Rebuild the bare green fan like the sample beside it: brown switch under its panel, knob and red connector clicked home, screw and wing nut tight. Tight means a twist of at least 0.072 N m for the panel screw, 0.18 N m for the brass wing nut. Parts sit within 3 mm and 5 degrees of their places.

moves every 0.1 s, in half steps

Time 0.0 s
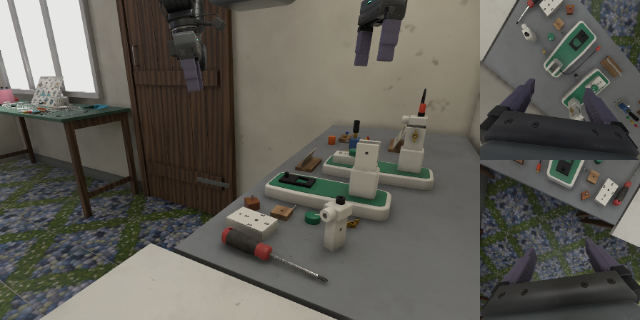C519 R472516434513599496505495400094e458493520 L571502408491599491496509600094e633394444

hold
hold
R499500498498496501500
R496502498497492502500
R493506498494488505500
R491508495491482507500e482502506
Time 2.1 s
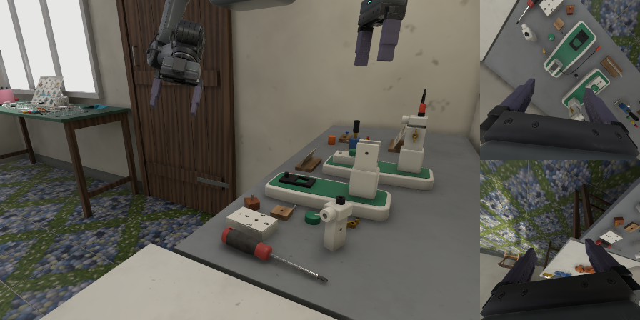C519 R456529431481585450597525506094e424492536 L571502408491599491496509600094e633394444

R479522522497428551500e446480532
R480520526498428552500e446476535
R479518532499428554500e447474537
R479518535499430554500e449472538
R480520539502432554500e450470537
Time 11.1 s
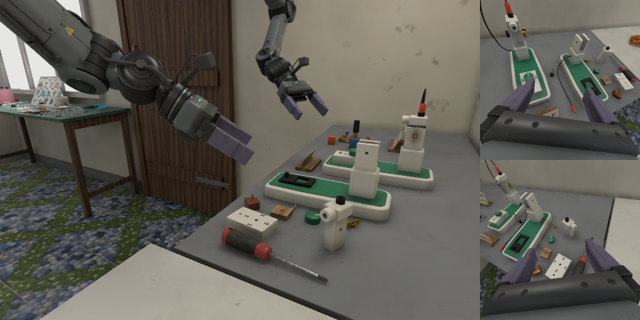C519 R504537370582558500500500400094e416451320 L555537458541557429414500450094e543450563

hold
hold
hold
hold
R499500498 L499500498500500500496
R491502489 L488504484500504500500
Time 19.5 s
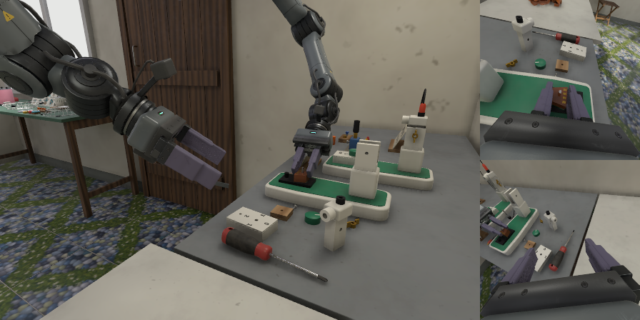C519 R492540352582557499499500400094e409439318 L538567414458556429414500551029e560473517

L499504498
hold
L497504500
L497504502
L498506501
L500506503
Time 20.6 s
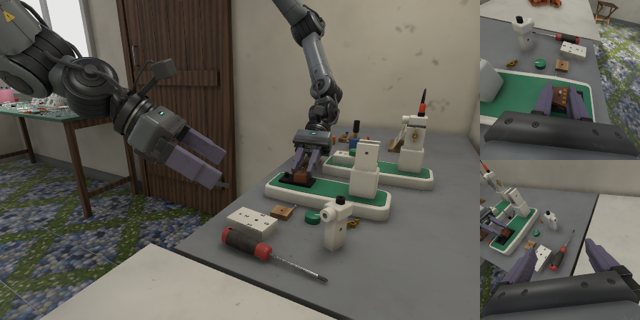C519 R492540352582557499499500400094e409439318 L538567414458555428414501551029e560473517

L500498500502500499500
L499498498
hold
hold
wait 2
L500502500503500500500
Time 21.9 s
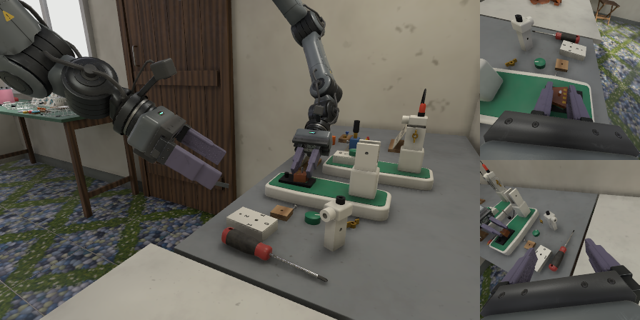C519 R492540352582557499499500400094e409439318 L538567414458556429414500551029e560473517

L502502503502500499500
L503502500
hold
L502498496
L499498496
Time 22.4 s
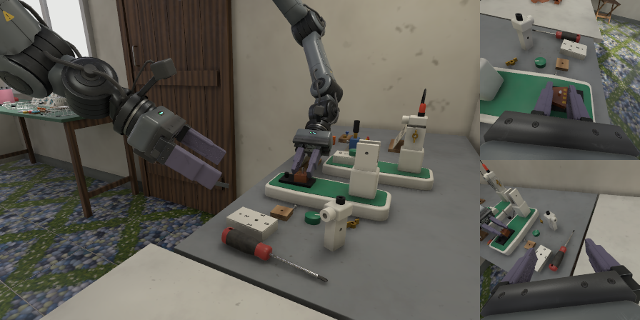C519 R492540352582557499499500400094e409439318 L538567414458557429414500551029e560473517

L498500497
L496500498
hold
L496500501
L498500501
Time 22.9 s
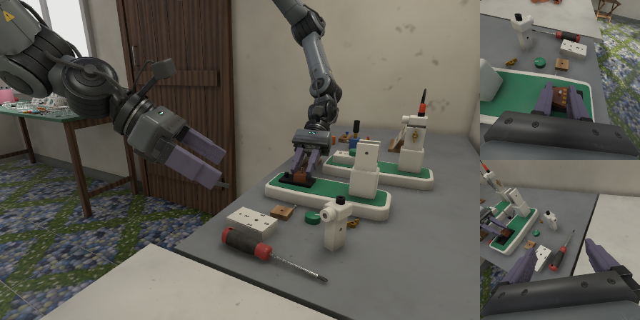C519 R492540352582557499499500400094e409439318 L538567414459557429414501551029e560473517

L500500503
hold
L500502500
L500504500
L500504500
L500506500
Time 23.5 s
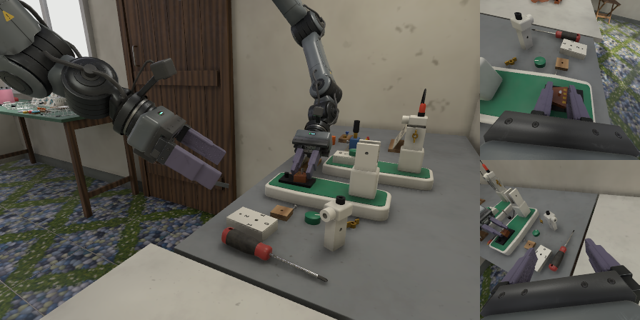C519 R492540352582557499499500400094e409439318 L538568414459557429414500551029e560473517

L500508500
L500508500
L500508500
hold
hold
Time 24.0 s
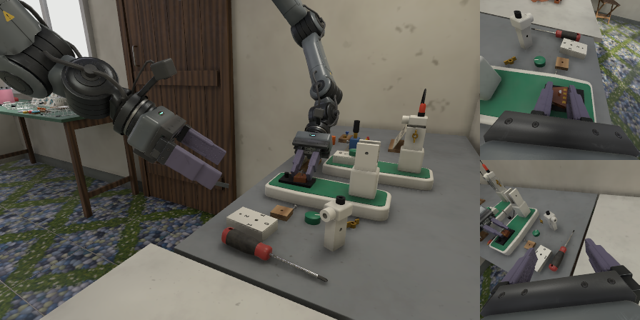C519 R492540352582557499499500400094e409439318 L538569414458557429414500551029e560474516

hold
L500500500500500500500
hold
hold
hold
L500500500500500500510
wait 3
R501498502500502500497 L501496502
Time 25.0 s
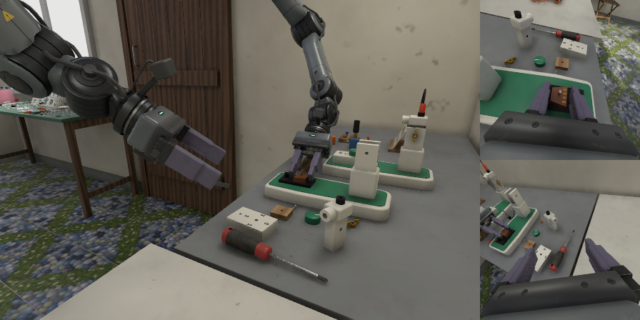C519 R492540352582557499499500400094e409439318 L538569414458557429414500551039e560474516

R507496509500508503500 L504486505
R513494520501516504491 L508474514500496500500
R520498532501524504500 L515464529500484500500
R522510541501530507490 L517462540500474500500
R523526545502534509500 L514466547500468500500
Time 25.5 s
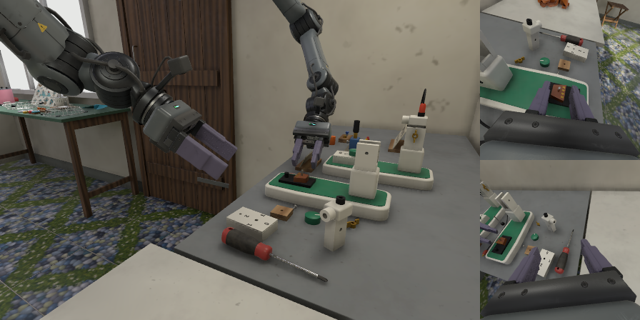C519 R496540358578561486482500402078e412448321 L540562419466557425409500541039e560469527

R524538543502534509495 L516470543500466500500
R524552543502534509500 L516474543500466500500
R522564544503534508500 L518474545499466498500
R522574544503532508500 L516474546500466500500
R519580541503530508500e546580581 L518472545500466500500
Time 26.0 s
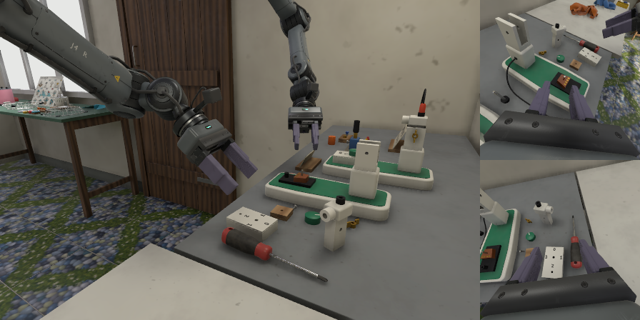C519 R502555370565567465452500412073e422475338 L545554432492558419400500510039e553463545

R517580535505526506500e543564573 L518472545500466500500
R514570527504520505500 L517474548500464500500
R506550518501514504500 L516474546499464498500
R503528508501508502500 L516474546499466498500
R501514502 L518474545500466500500
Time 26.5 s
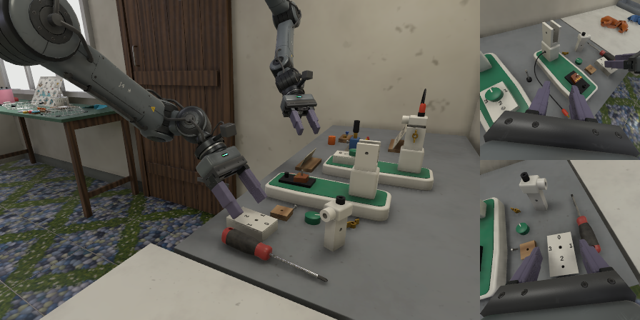C519 R505571377556570456438500422073e430487353 L549546445519557420403500477039e547457557

L518474545500466500500
L515476544500468500500
L513480538500474500500
L510486525499482498500
L507492515499488498500
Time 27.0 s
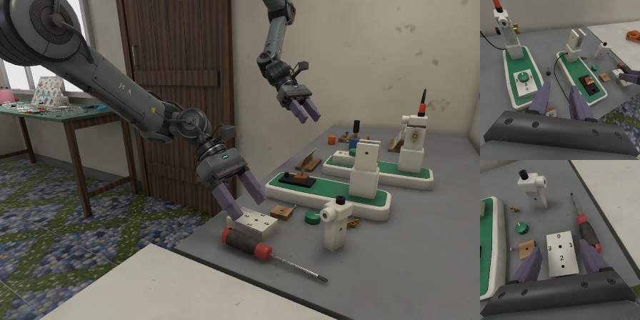C519 R505572377556571456438500422073e430487353 L553541455538558428411500454039e543453562

L502496506
hold
hold
hold
R503510500
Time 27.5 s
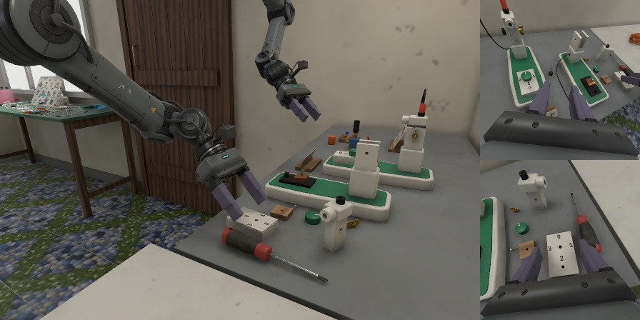C519 R505572377556571456438500422073e430487353 L553540457541557429413500450039e542453562

R506520498500500503500
R508528497
R508530494
R505524496
R503514498
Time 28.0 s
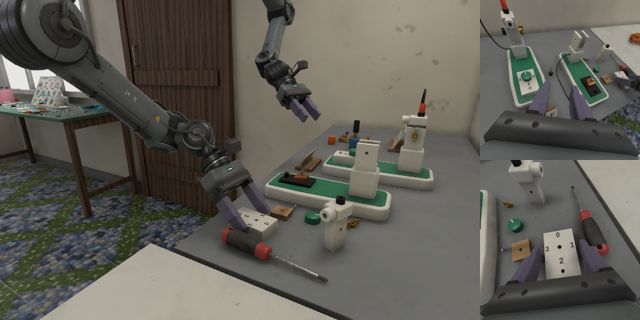C519 R507578376555571456438499422073e431488355 L553540457541557429413500450039e542453562

R502506499
hold
hold
R500500500500500500480
hold
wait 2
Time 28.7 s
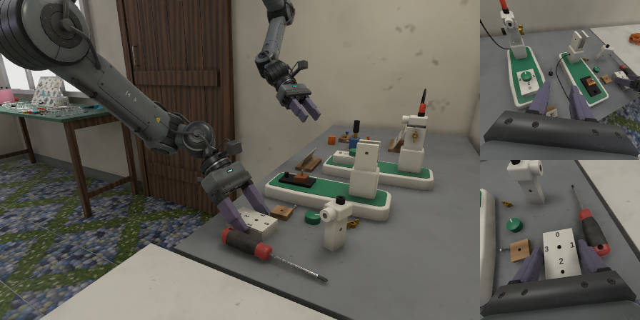C519 R507579376555571456438499422062e432489355 L553540457541557429413500451039e542453562

hold
hold
R498498501
R498482501500500500495
R499462508
R493446536500498500500
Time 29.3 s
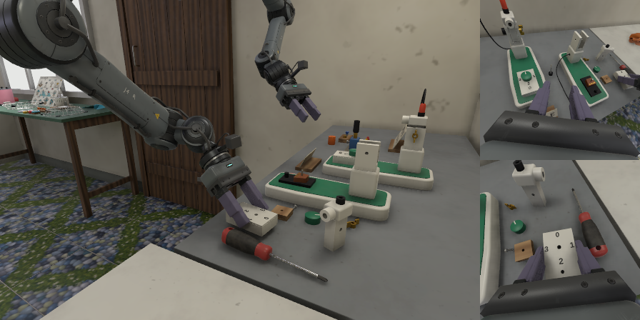C519 R507575376555571456438500422057e431488354 L553540457541557429413500451039e542453562

R489440570500496500500
R495444591499494498500e478524563
R507450596499492498500e464528590
R521458598500492500500e468524602
R540468593500490500500e479520606
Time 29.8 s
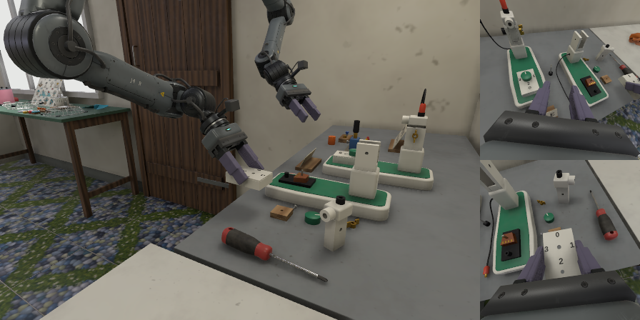C519 R507561399557571460443500418057e425493371 L553540457541557429413500451039e542453562

R558482579499490498500e502518593
R564496564499490498500
R555502541
R538506519500496500500
R516506508
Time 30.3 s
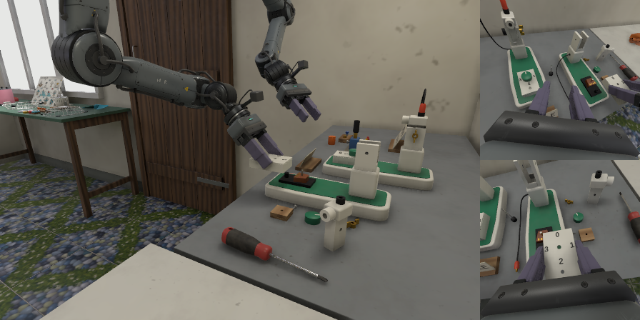C519 R521559414560571463449499414057e430497387 L554540457541557429413501450039e542453562

hold
R500500500
hold
R503500500
R517500502
R538500503
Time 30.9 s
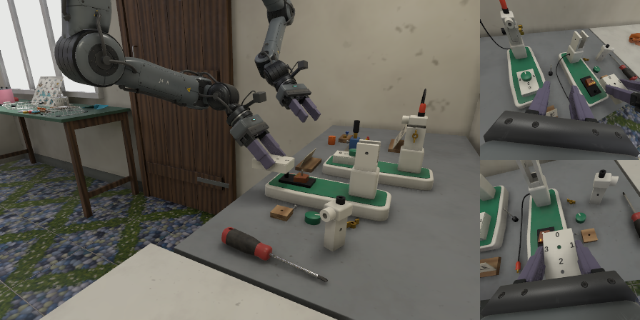C519 R523560415561571464449499414057e431497388 L553540457541557429413500451039e542453562

R563502506502500499500
R576506509
R559518507
R531532504
R510528500
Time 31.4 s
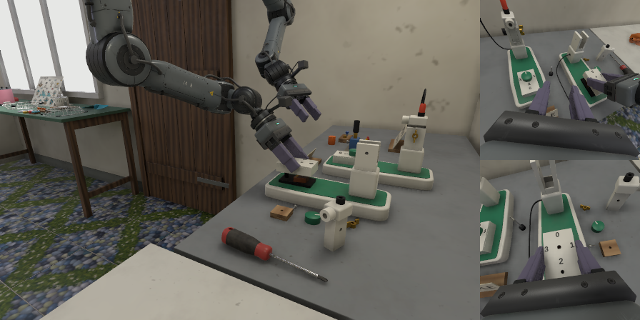C519 R538563416561571464449500414057e442498393 L554540457541557429413501450039e542453562

R500514500
hold
hold
R500500500
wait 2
R500504500
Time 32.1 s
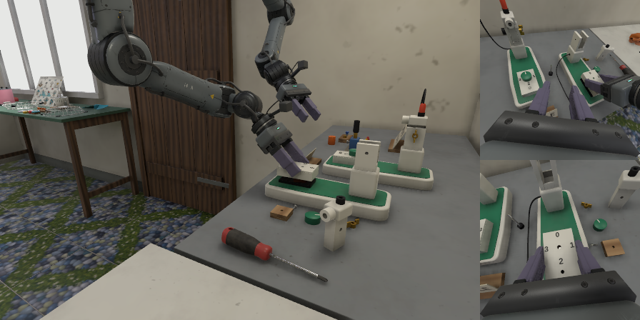C519 R539566417561571464449500414057e442498393 L553540457541557429413500451039e542453562

R500508500
R500508500
R500508500
R500508500
R498508501500498500500
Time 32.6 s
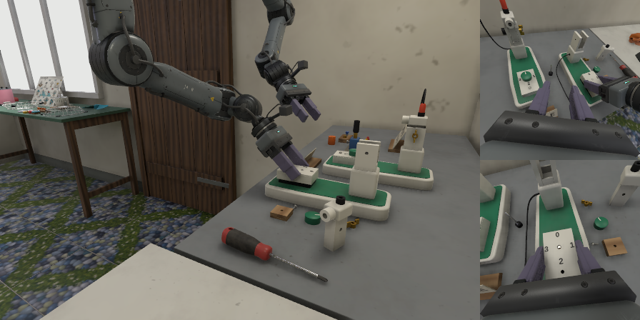C519 R539568416561571464449500414057e443498394 L553540457541557429413500451039e542453562

R500506500
R499504498
R499502498
R498502501
hold
R500502503
R501502504
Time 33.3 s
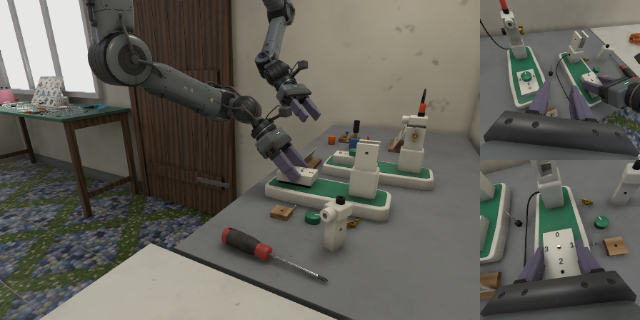C519 R538569416561571465450500414057e442498393 L553540456541557429413500451039e542453562

R502502503
R503502500
R504502499
R503502498
R500500497
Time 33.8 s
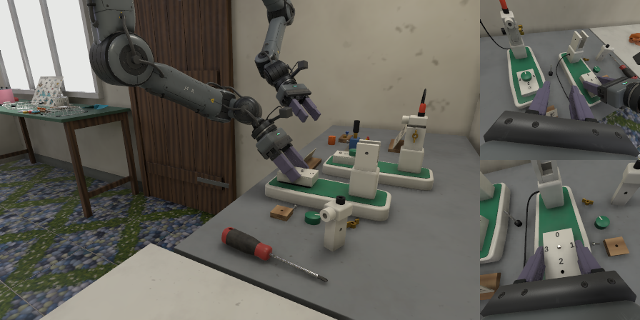C519 R539569417561571464450500414057e443498394 L553540457541557429413500451039e542453562

R498498497
hold
R496500501
hold
R498502501
